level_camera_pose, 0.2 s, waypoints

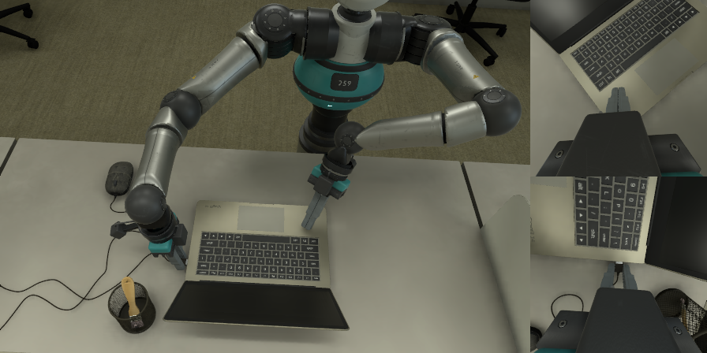R -151 864 396, 15 99 -1, -4 0 -100, 14. L 136 853 490, -32 84 -43, -80 0 60, 0. Camera 880, 3 81 59, 100 -4 0
R462716349515599499496500400014 L534713373468584457420500560000

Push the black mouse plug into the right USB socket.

R464716349515599499497500400000 L534716373468585458420500560005
